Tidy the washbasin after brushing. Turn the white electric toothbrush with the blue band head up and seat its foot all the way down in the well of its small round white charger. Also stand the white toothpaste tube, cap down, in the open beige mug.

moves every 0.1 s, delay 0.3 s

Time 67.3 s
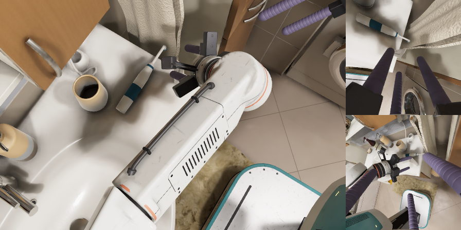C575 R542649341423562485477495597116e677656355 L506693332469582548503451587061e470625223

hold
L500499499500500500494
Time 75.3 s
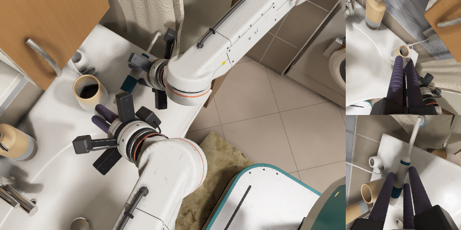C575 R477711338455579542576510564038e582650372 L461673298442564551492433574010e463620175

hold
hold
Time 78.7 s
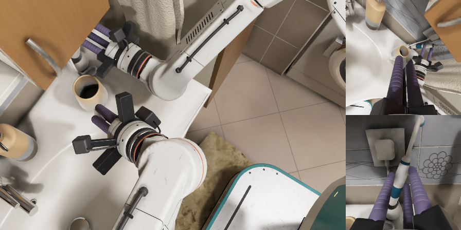C575 R440692358415493553541429557038e564638362 L461673298442564551492433574010e463620175

R500510498
R501509498501500500500
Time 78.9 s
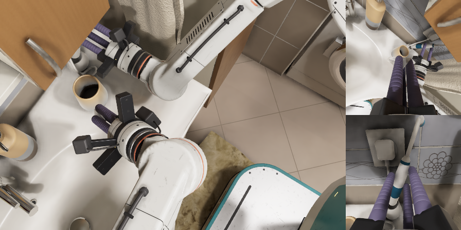C575 R441692358415493553541429557038e564638362 L461673298442564551492433574010e463620175

R503504500503499497500
R504500500505499494500
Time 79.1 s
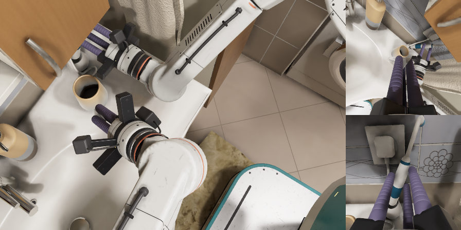C575 R440694358416492553542429557038e563639362 L461673298442564551492433574010e463620175

R505499501506500493500
R505500501507500493500
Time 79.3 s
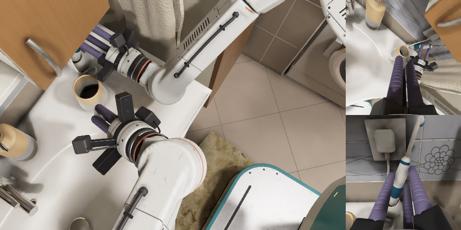C575 R440696358416492553542429556038e562640361 L461673298442564551492433574010e463620175

R505501500507500493500
R505501500507500492500
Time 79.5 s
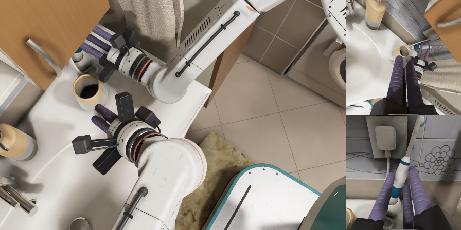C575 R441697358415494552538425554038e563639361 L461673298442564551492433574010e463620175

R504502500506500492500
R503502499506500493500
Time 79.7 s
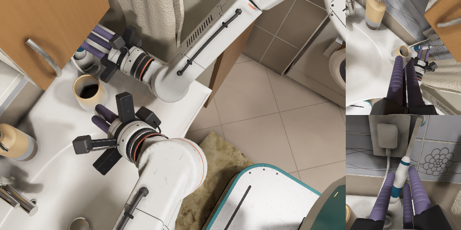C575 R442697358414496552534420550038e563637361 L461673298442564551492433574010e463620175

R500504498505500495500
R498505497503500497500
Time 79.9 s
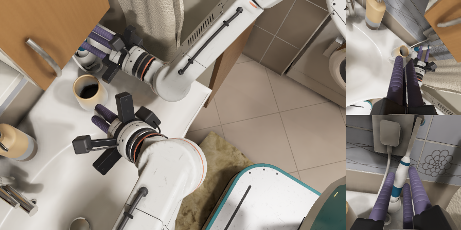C575 R442698358414498552529416545038e563635361 L461673298442564551492433574010e463620175

hold
hold
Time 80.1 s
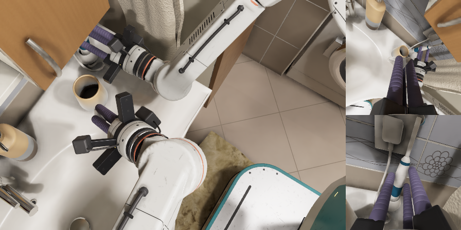C575 R443698358414501551524412542037e563634361 L461673298442564551492433574010e463620175

R501500499
hold
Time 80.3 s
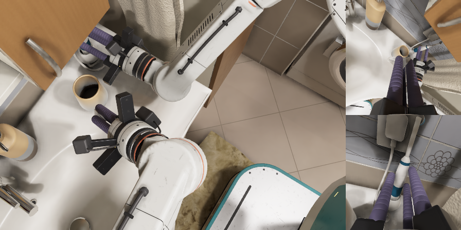C575 R442700357414502551522411539037e562634360 L461673298442564551492433574010e463620175

R501500499500500500521
hold
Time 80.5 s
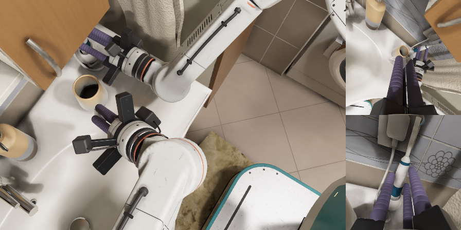C575 R442700357414502551522411539037e562634360 L461673298442564551492433574010e463620175

hold
hold
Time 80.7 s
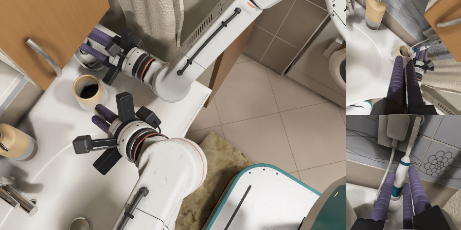C575 R442700357414501551522411539037e562634360 L462673298442564551492433574010e463620175

hold
hold
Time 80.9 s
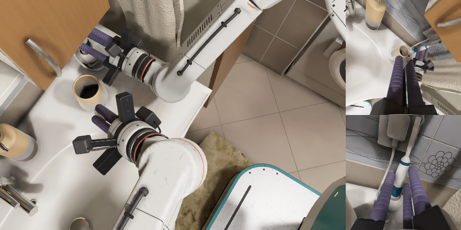C575 R442700357414501552522410539038e562634359 L461673298442564551492433574010e463621175

R503498499500500500507 L502499501501500501500
R515498492 L504502510505499505500
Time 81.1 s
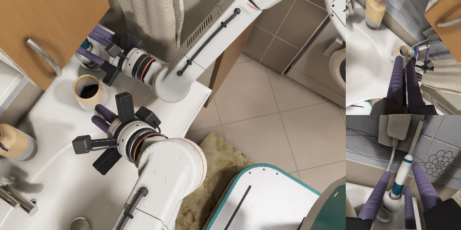C575 R442700357414502551522411539058e562634359 L461673298442564551492433574010e463621175

R529497485500500500516 L506506520510499509500
R538494485e515492508 L502507528511499510500
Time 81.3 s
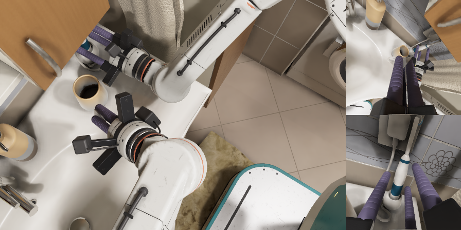C575 R442700357414502551522411539058e562634359 L461673298442564551492433574010e463621175

R543490488500500501519 L495507530510499508500
R545488491 L489506525506499505500
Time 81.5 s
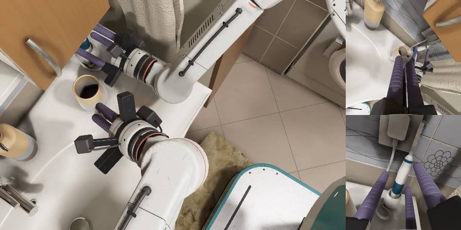C575 R445700356414502551522411539065e563633360 L462673300440560553494431572010e463621177

R545487491500500500520 L486504518503500503500
R541487491 L488502511
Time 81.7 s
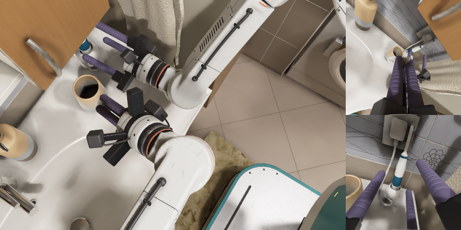C575 R453699352414502551521411539081e566631362 L462675306435551557499425566010e462622184

R535489492 L492501506
R524492495
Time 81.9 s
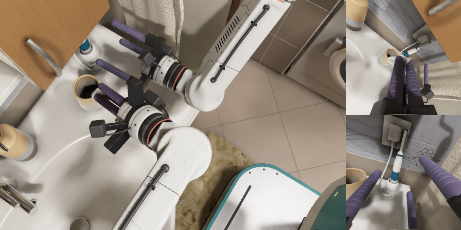C575 R463697350414502551522411540099e571627364 L460677312433545559501421562010e462624189

R515495498 L500499500
R507497498
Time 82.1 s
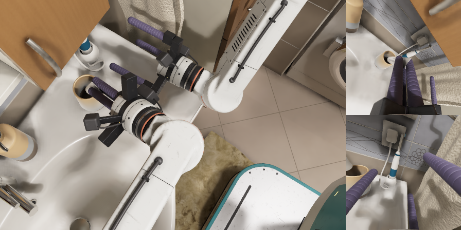C575 R472694348414502551521411540116e577624366 L457678315433544559502421561010e461626190

hold
hold
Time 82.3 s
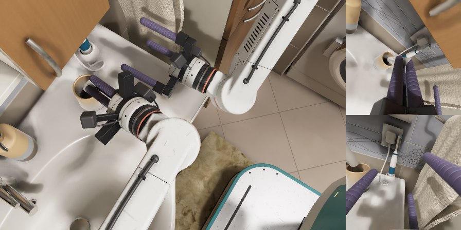C575 R478692347414502551521411540116e580622366 L456678316433544560502421561010e461626191

hold
hold
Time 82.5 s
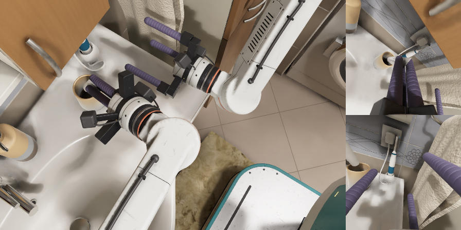C575 R480692347414502551522411540116e581622367 L456678316433544560502421561010e461626191

hold
hold
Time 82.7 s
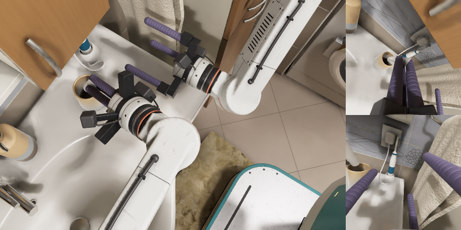C575 R479692347414502551522411540116e581622367 L456678316433544559502421561010e461626191

hold
hold
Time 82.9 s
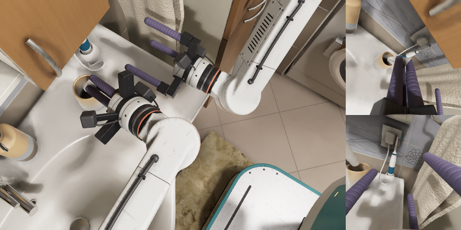C575 R479692347414502551522411540116e581622367 L456678316433544559502421561010e461626191

hold
hold
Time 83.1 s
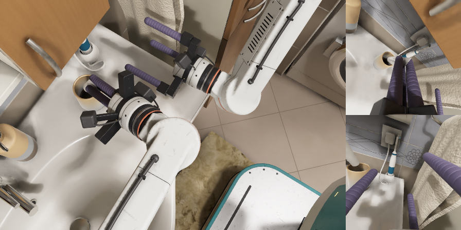C575 R479692347414502551522411540116e581622366 L456678316433544559502421561010e461626191

hold
hold
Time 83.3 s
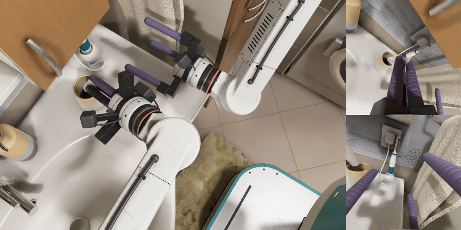C575 R479692347414502551522411540116e581622366 L456678316433544559502421561010e461626191

hold
hold
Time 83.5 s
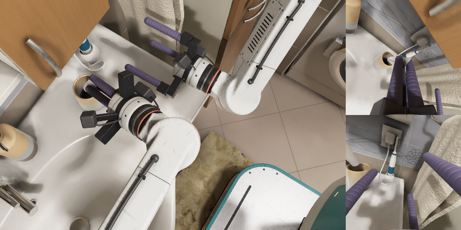C575 R479692347414502551522411540116e581622366 L456678316433544559502421561010e461626191

hold
hold
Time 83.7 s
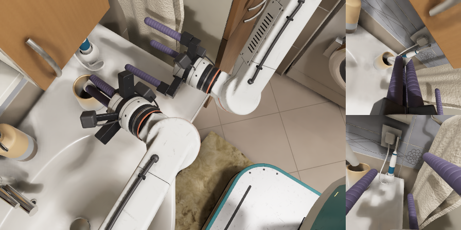C575 R479692347414502551522411540116e581622366 L456678316433544559502421561010e461626191

hold
hold
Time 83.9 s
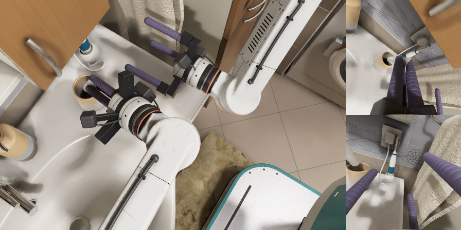C575 R479692347414502551522411540116e581622366 L456678316433544559502421561010e461626191

hold
hold
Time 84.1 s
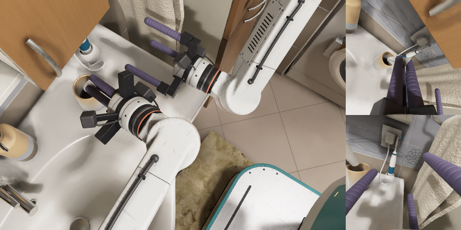C575 R479692347414502551522411540116e581622366 L456678316433544559502421561010e461626191

hold
hold
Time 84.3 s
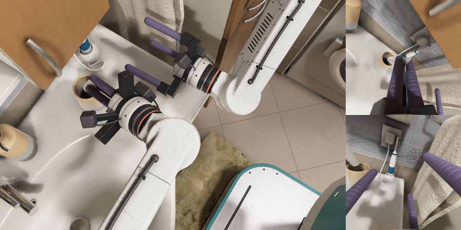C575 R479692347414502551522411540116e581622366 L456678316433544559502421561010e461626191

hold
hold
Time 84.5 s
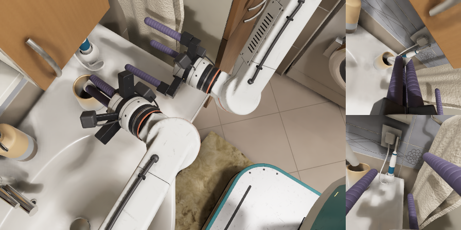C575 R479692347414502551522411540116e581622366 L456678316433544559502421561010e461626191

hold
hold
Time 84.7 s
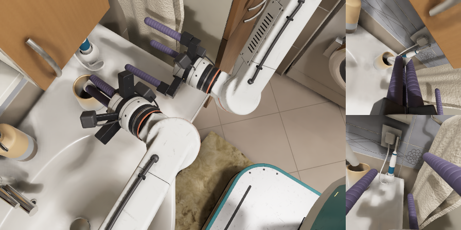C575 R479692347414502551522411540116e581622366 L456678316433544559502421561010e461626191

hold
hold
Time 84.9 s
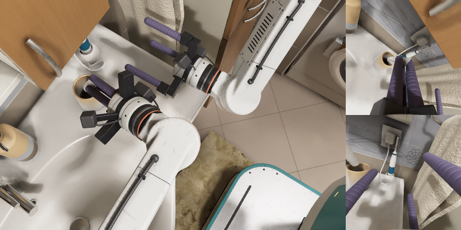C575 R479692347414502551522411540116e581622366 L456678316433544559502421561010e461626191

hold
hold
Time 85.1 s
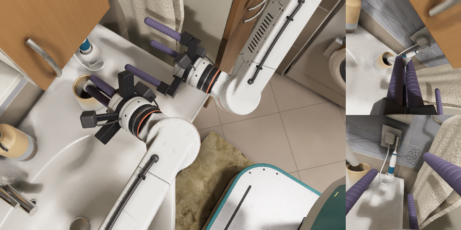C575 R479692347414502551522411540116e581622366 L456678316433544559502421561010e461626191

hold
hold
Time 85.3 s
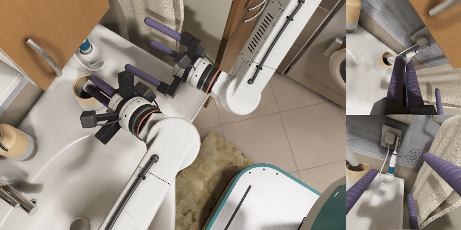C575 R479692347414502551522411540116e581622366 L456678316433544559502421561010e461626191

hold
hold
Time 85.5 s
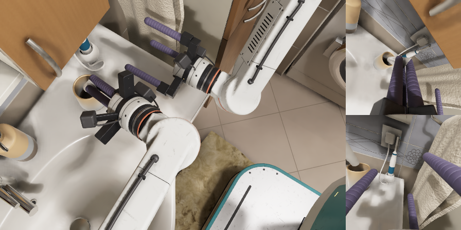C575 R479692347414502551522411540116e581622366 L456678316433544559502421561010e461626191

hold
hold
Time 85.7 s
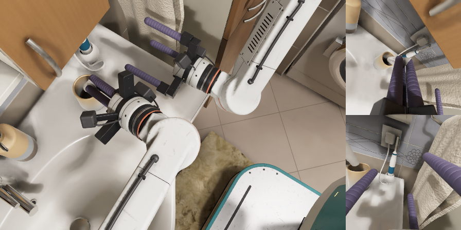C575 R479692347414502551522411540116e581622366 L456678316433544559502421561010e461626191

hold
hold
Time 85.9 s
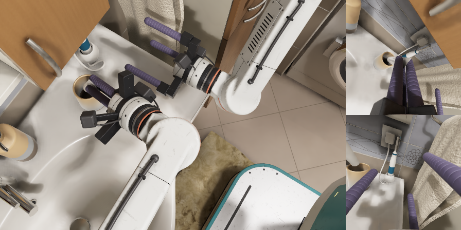C575 R479692347414502551522411540116e581622366 L456678316433544559502421561010e461626191

hold
hold
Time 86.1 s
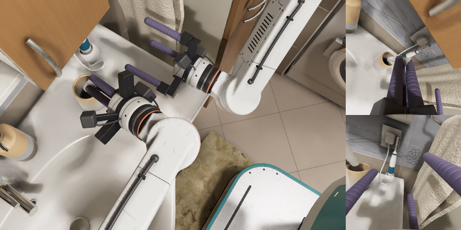C575 R479692347414502551522411540116e581622366 L456678316433544559502421561010e461626191

hold
hold
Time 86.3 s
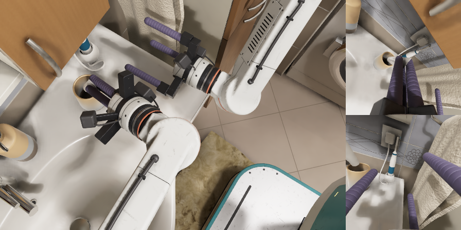C575 R479692347414502551522411540116e581622366 L456678316433544559502421561010e461626191

hold
hold
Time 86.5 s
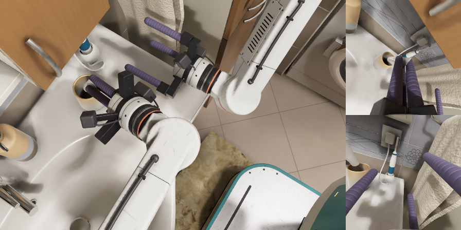C575 R479692347414502551522411540116e581622366 L456678316433544559502421561010e461626191

hold
hold
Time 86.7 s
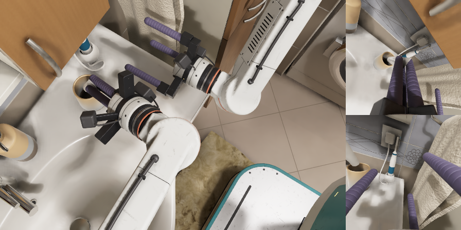C575 R479692347414502551522411540116e581622366 L456678316433544559502421561010e461626191

hold
L496509503
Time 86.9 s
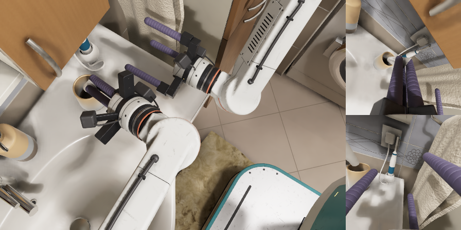C575 R479692347414502551522411540116e581622366 L456678316433544559502421561010e461626191

L492518506500500499500
L491523508498500497500
